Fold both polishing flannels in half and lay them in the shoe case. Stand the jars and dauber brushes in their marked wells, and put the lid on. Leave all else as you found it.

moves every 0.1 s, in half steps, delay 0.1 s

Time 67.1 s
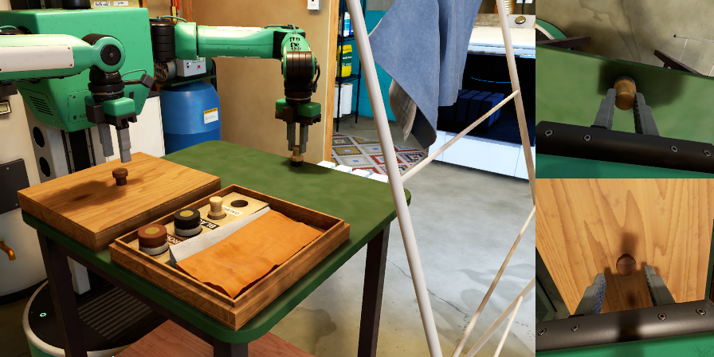C522 R418583482500600500578500437052e347524422 L518599533500600500578500437024e517540626

L498460500
L496432498
L491414491e501462486
L479426462e502466456
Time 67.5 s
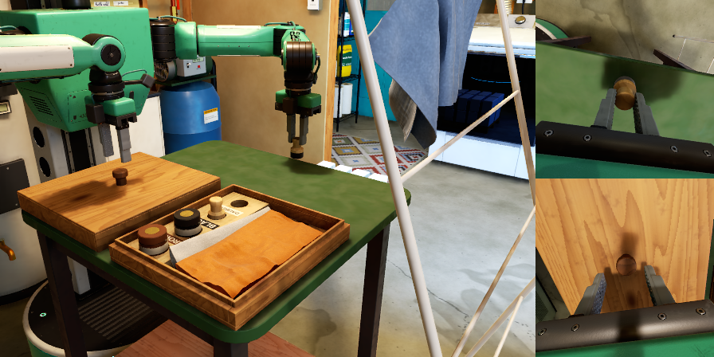C522 R419583482500600500578500437052e347523422 L518589533500600500578500437024e517535625

L464450431e502478424
L454478410500500500500e498486406
L452492402
L449496400
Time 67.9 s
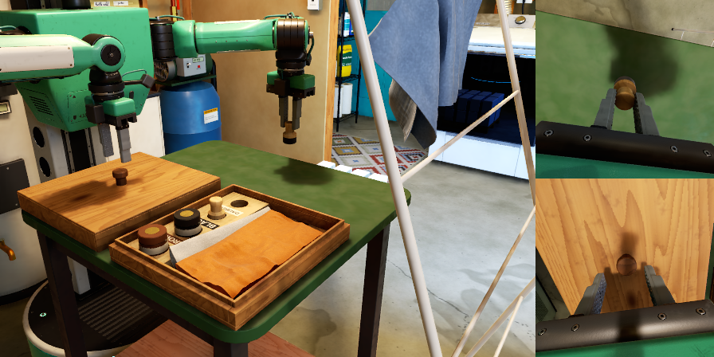C522 R418583482500600500578500437052e347524422 L512580520500600500578500437024e517531612

L450498402
L450498404
L452498404e469494398
L452498402e461492397
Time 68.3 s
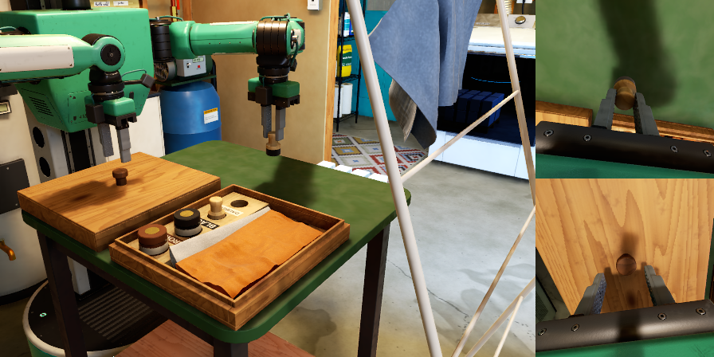C522 R418583482500600500578500437052e347524422 L501580498500600500578500437024e513531589

L452498402e455496397
L450498404
L452502408
L462526425
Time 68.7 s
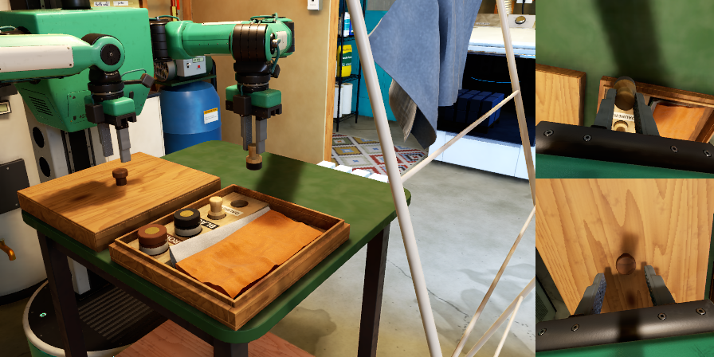C522 R418583481500600500578500437052e347523422 L490580475500600500578500437024e504529567

L473544444
L488546473
L496538494
L500518504
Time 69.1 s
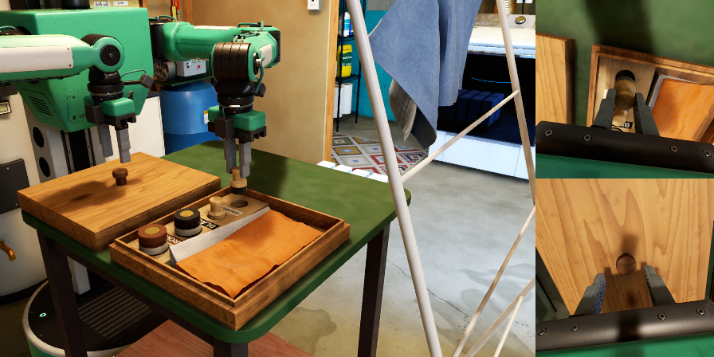C522 R418583481500600500578500437052e347523422 L484588462500600500578500437024e495534555

L500504504
L500498502
hold
hold
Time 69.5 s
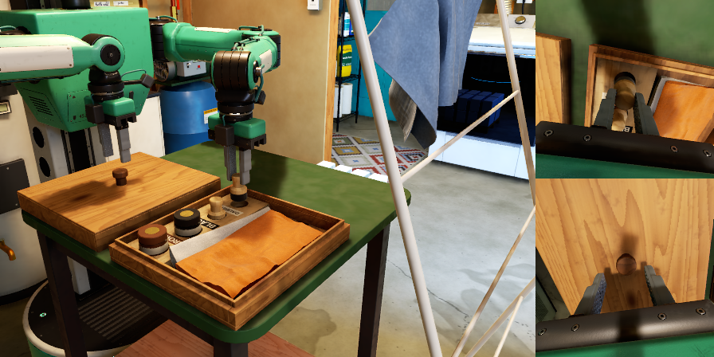C522 R418583482500600500578500437052e347523422 L484590462500600500578500437024e495536555

L500498504
L501498506
L502498506
hold
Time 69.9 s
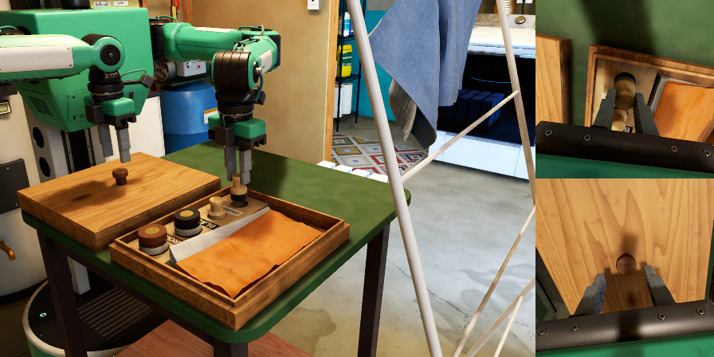C522 R418583482500600500578500437052e347523422 L484590463500600500578500437024e495536555

hold
hold
L498500504e500498498
L498504502e498500498
L498506502e498502496
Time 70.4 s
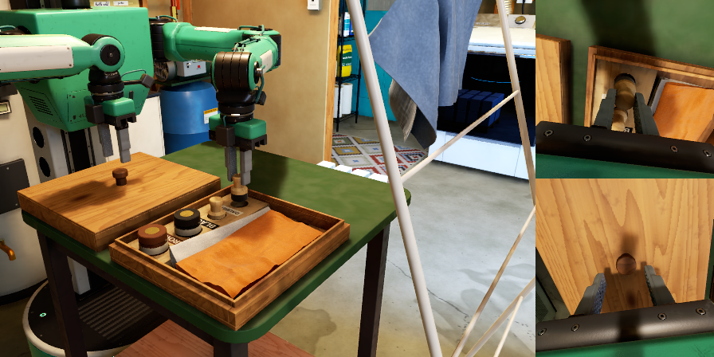C522 R418583482500600500578500437052e347523422 L484591463500600500578500437024e496535555

L496508502
L498508502
L498508504
L500508504
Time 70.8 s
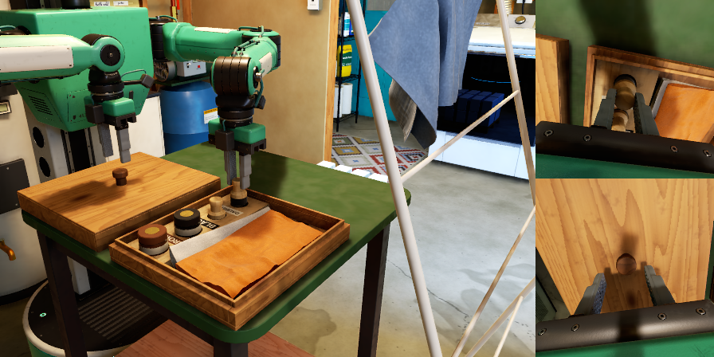C522 R418583482500600500578500437052e347523422 L484593463500600500578500437024e495536555

L500508502
L500508502
L500508502
L500508504
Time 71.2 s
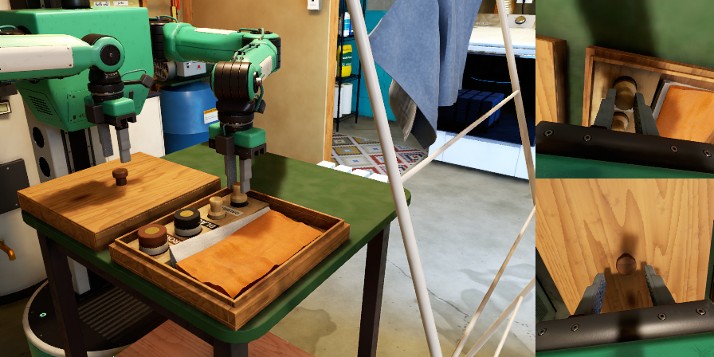C522 R418583482500600500578500437052e347523422 L484596463500600500578500437024e495538555

L500508504
L500508502
L498508502
L498508502
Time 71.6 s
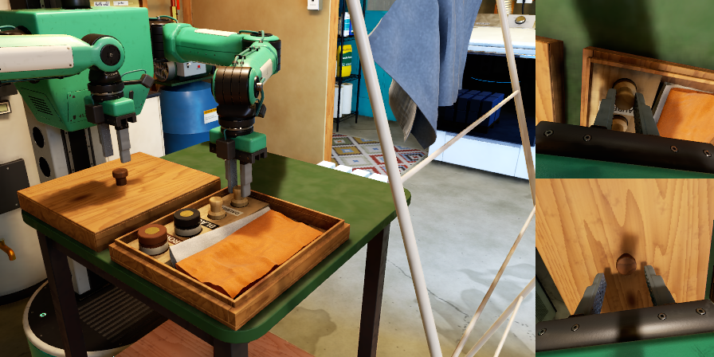C522 R418583482500600500578500437052e347523422 L484597463500600500578500437024e495539555

L498510504
L500498502500500500500
hold
hold
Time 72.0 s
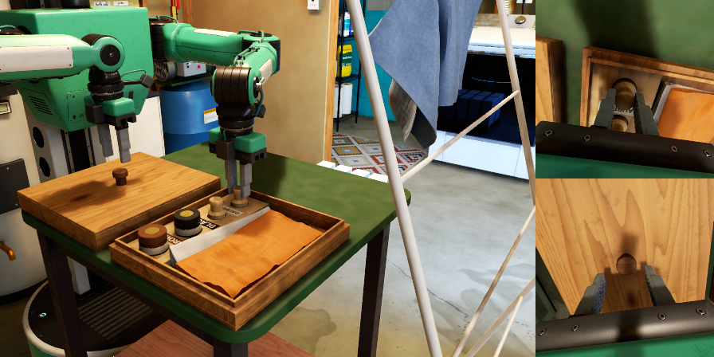C522 R418584481500600500578500437052e347523422 L484597462500600500578499437024e495539555

L498498504
hold
hold
R500512502 L498498504500500500511
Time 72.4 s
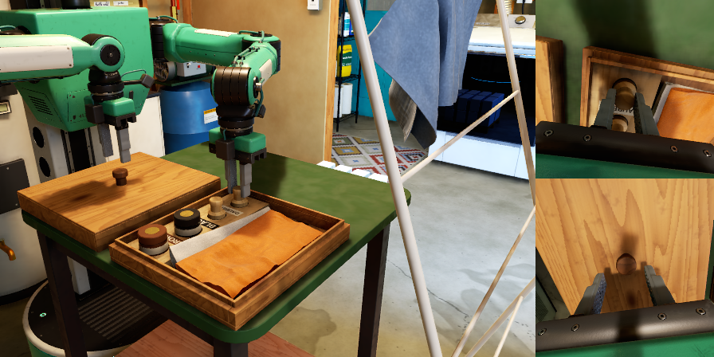C522 R418583482500600500578500437052e347523422 L484597463500600500578499437024e495539555

R500526504 L498494504
R502540504 L500482504
R502548504 L502468504498500502505
R502542504 L515452511496500504500
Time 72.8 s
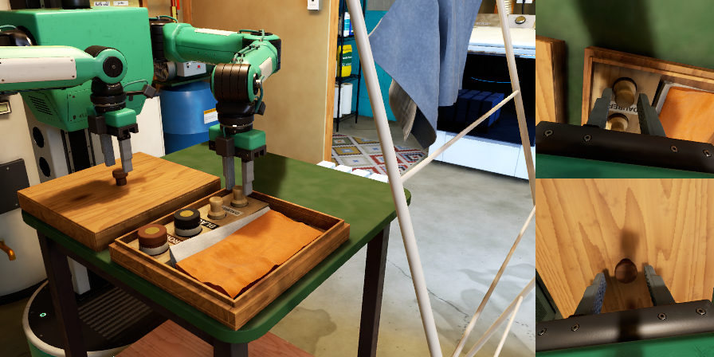C522 R419590482500600500578500437052e347526422 L484595463500600500578500437040e496538555

R500530504498500500460 L532444521494500504500
R500512504498500500460 L555454535491500507500
R500500504500500500460 L572470544487500511500e539502563
L580480547485500513500e542506569
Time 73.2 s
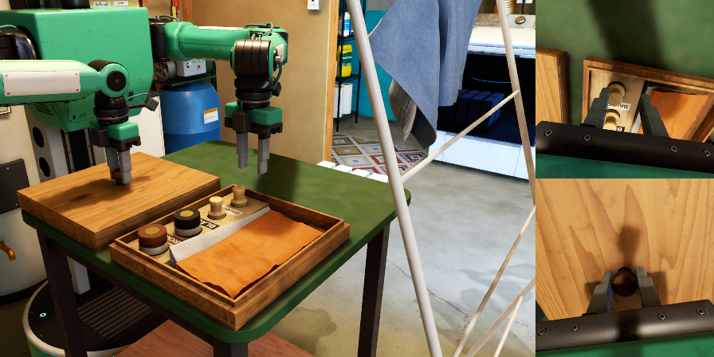C522 R419596482500600500578500437031e349530422 L493585468496600494578500437040e501535562

L578482546485500513500e536506567
L572484544487500511500
L563484539487500509500
L547488528491500507500
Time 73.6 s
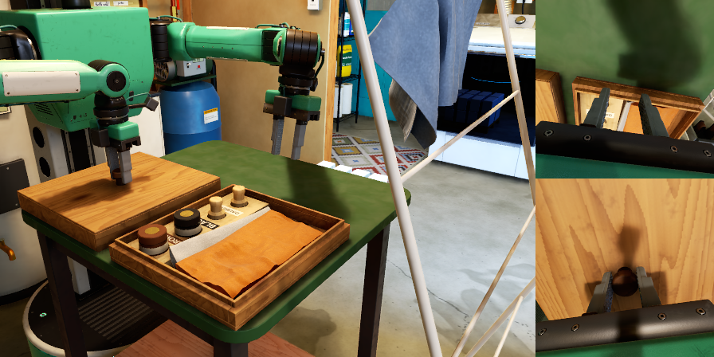C522 R419596482500600500578500437031e349530422 L510582477486598483578500437040e509536577

L528492520494500504500
L511496509
hold
hold
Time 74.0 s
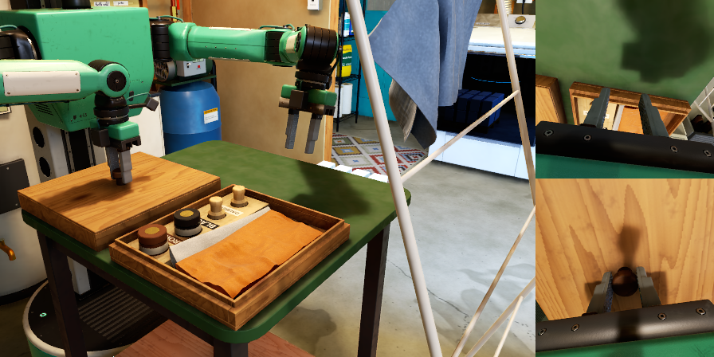C522 R419596482500600500578500437031e349530422 L515581480484597480578500437040e511537583

L498498502
hold
hold
hold
L498498500
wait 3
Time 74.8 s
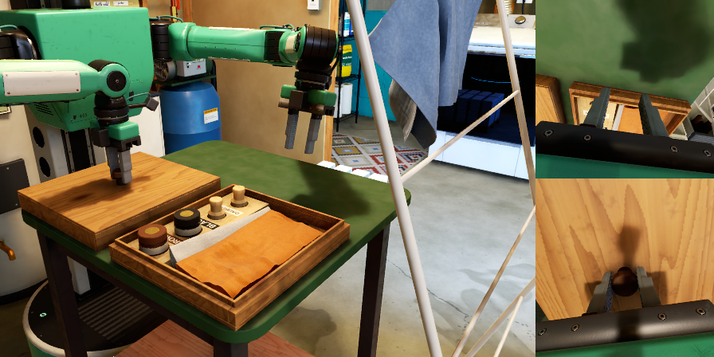C522 R419596482500600500578500437031e349530422 L515581480484597480578500437040e511537582

R500480502
R500458500
R500428500e494460502
R506410498
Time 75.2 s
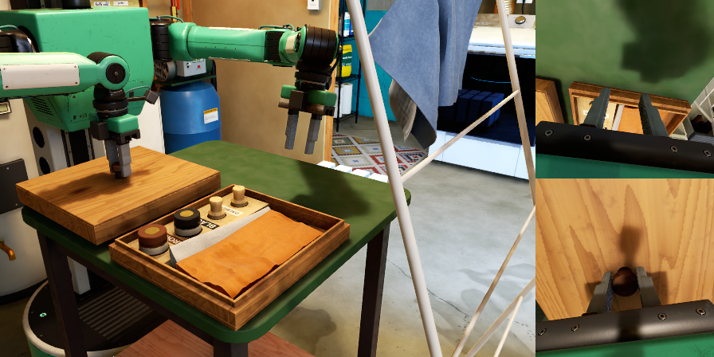C522 R419590482500600500578500437031e348528422 L515581480484597480578500437040e511537582

R534424477
R566454452
R583480437
R585492433e543502506
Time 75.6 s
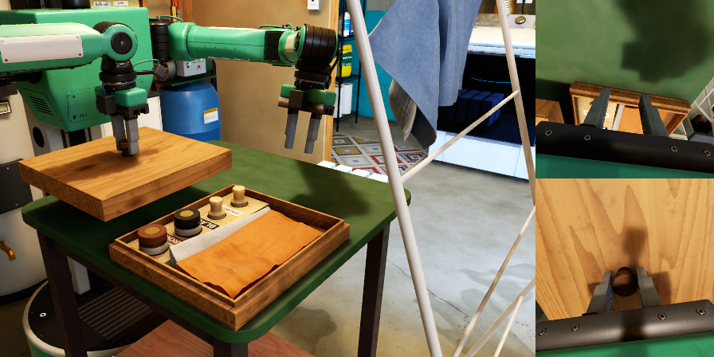C522 R429577474500600500578500437031e350521423 L515581480484597480578500437040e511537583

R585496433e547500508
R585498435e549498510 L496496504
R585498435
R587496432
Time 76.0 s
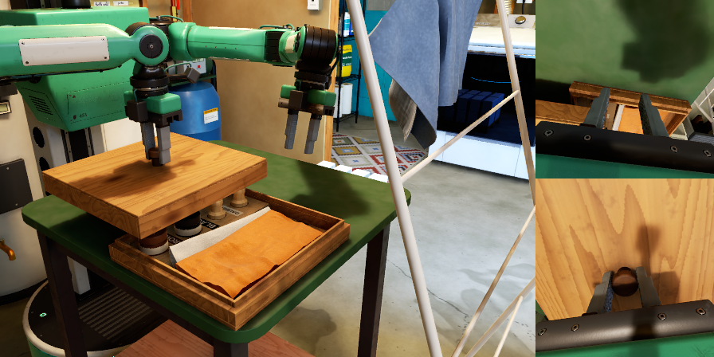C522 R450577458500600501578501437031e362521425 L515581480484597480578500437040e511537583

R586498430
R587498432
R587496432
R585498435
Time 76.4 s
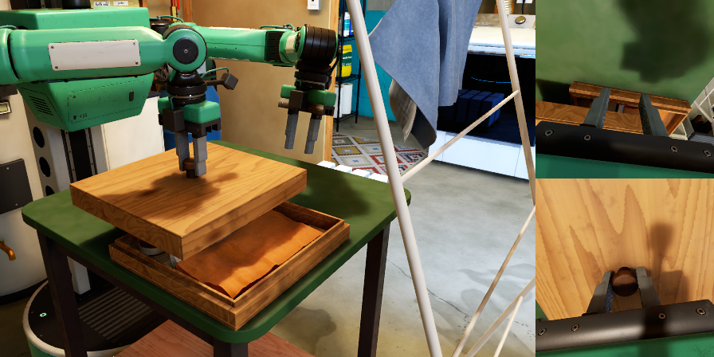C522 R470577442500600501578501437031e376523429 L515581480484597480578500437040e511537583

R579506439
R568514448
R541524468
R515528487
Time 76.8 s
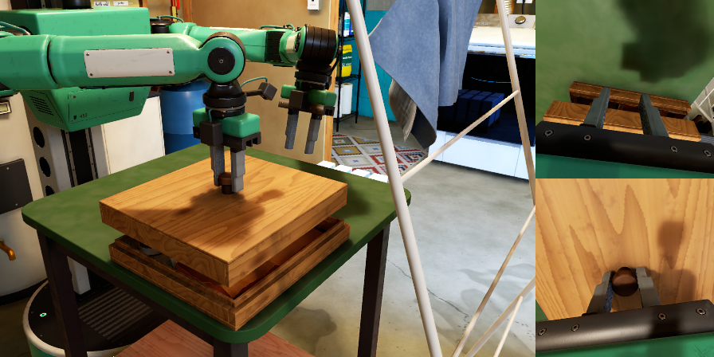C522 R484580432500600501578501437031e388525434 L515581480484597480578500437040e511537583

R502516498
hold
hold
R498496502
hold
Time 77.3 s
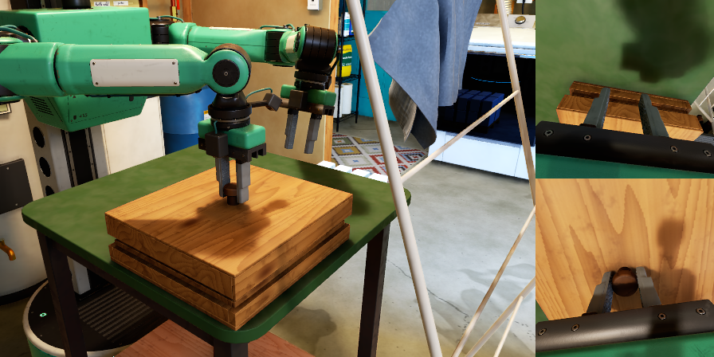C522 R485584431500600500578500437031e390527436 L515581480484597480578500437040e511537583

R496500500
R494504501
R496506500
R498506500
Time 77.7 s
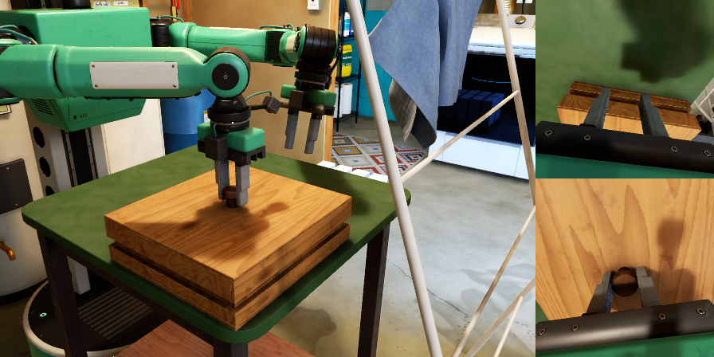C522 R484585430500600500578500437031e390528435 L515581480484597480578500437040e511537583

R498506502
R498506502
R498506502
R498506502
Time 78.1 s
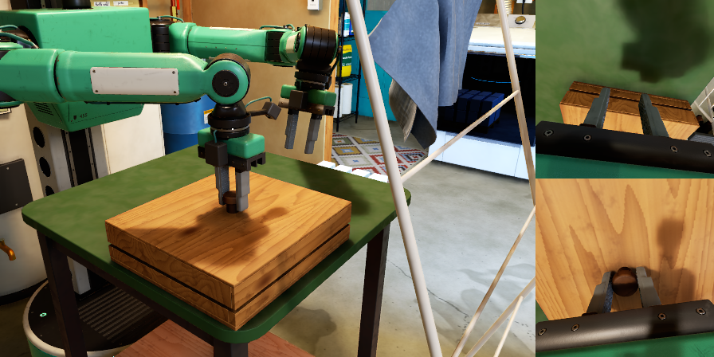C522 R484588430500600500578500437031e390529435 L515581480484597480578500437040e511537583

R498506502
R496506502
R496510502
R496514502
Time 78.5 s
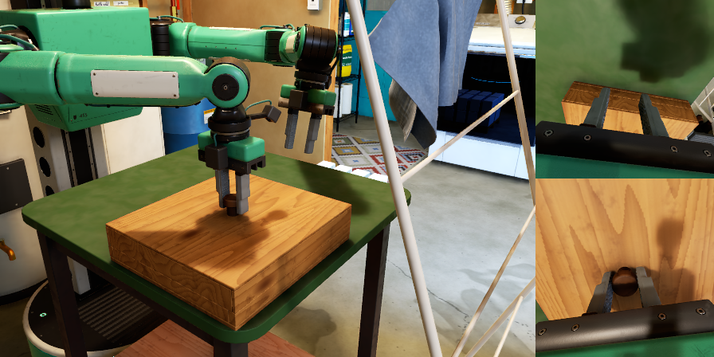C522 R484589430501600500578500437031e390530435 L515580480484597480578500437040e511537583

R498518502
R498496500
hold
hold
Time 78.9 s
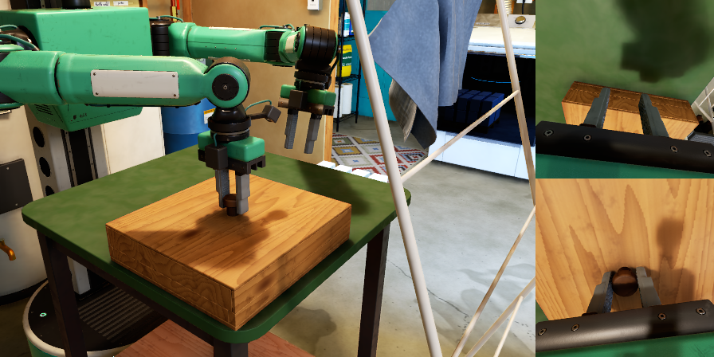C522 R484589430501600500578500437031e390530435 L515581480484597480578500437040e511537583

hold
hold
hold
R496496504500500502521
hold
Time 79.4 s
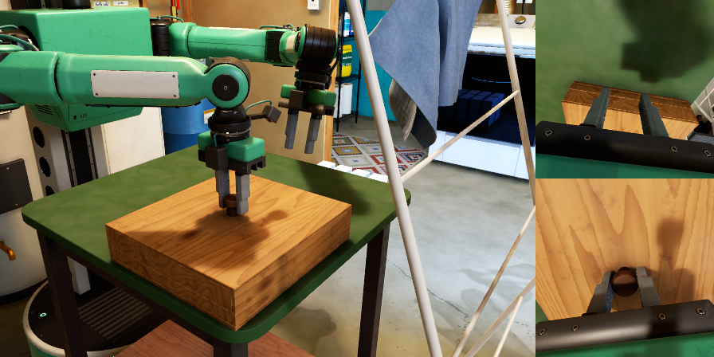C522 R484589430501600500578500437031e390530435 L515581480484597480578500437040e511537583

R498484502
R498470502
R496450504
R489434509500500498527
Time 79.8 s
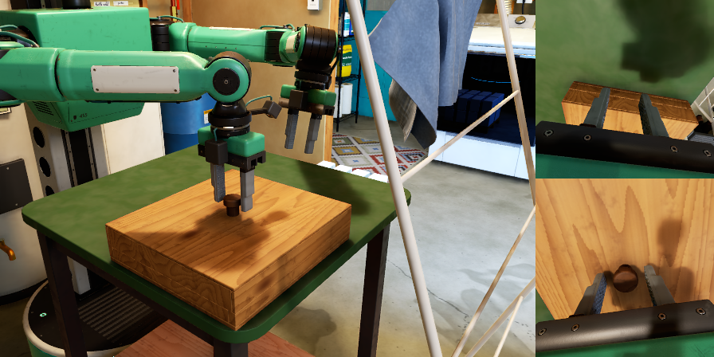C522 R484584430500600500578500437052e390527435 L515581480484597480578500437040e511537583

R472430522
R455434536
R449446540
R451460540
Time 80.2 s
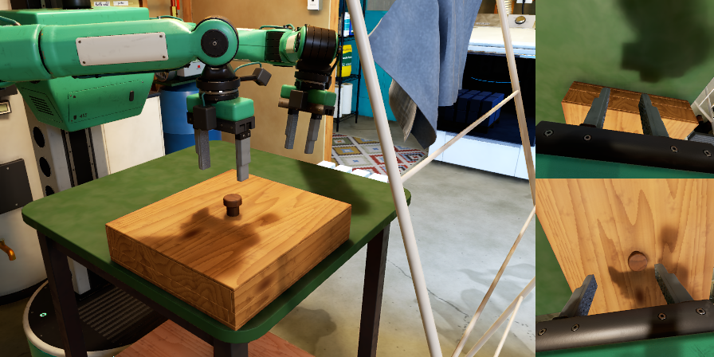C522 R479572435501600500578499437079e384522433 L515581480484597480578500437040e511537583

R462474531
R478482520
R489492509
hold
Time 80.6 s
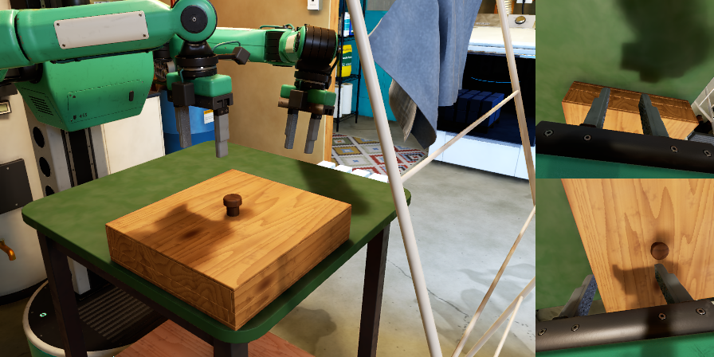C522 R471565441501600500578499437079e377518430 L515581480484597480578500437040e511537583

R498498502
hold
hold
hold
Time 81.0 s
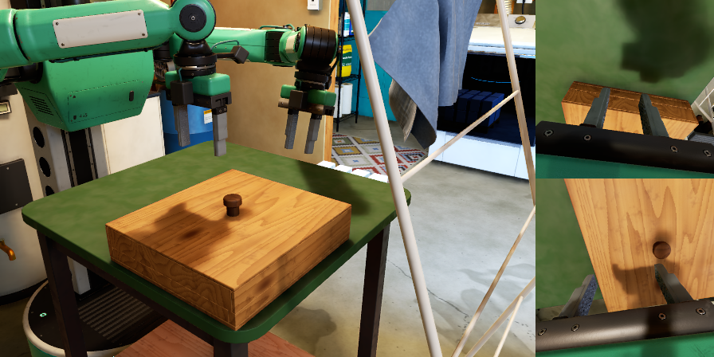C522 R470565441500600500578500437079e377518430 L515581480484597480578500437040e511537583

hold
hold
hold
hold
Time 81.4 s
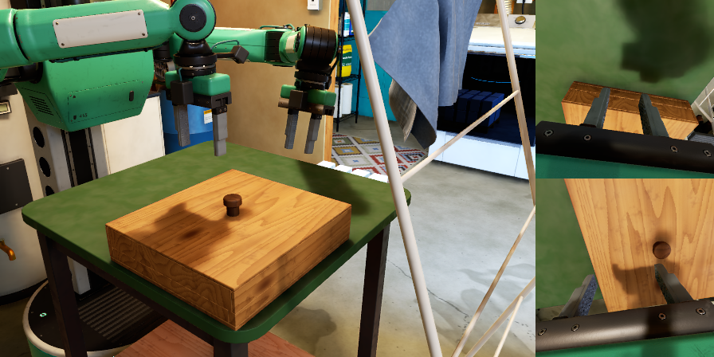C522 R470565441500600500578500437079e377518430 L515581480484597480578500437040e511537583

done
